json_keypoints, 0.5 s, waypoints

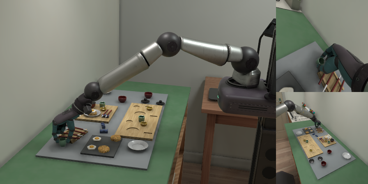R 756 345 36, 8 4 -100, 91 41 9, 14, tips 15 25 125, 15 65 126, 7 44 72, -10 40 64, -21 40 58. Base. Camera 211 1467 689, 20 -92 -34, -98 -22 3
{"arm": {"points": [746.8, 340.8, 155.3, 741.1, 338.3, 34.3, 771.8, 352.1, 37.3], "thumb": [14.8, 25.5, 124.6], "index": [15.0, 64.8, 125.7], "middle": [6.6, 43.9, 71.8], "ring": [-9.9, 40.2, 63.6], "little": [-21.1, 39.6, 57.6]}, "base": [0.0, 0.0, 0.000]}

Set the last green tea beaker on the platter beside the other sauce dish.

{"arm": {"points": [717.6, 287.5, 190.2, 718.1, 287.6, 69.8, 736.4, 295.5, 71.6], "thumb": [15.6, 35.1, 122.7], "index": [16.3, 55.9, 123.5], "middle": [6.6, 44.0, 66.5], "ring": [-9.9, 40.1, 59.2], "little": [-20.9, 39.7, 53.6]}}
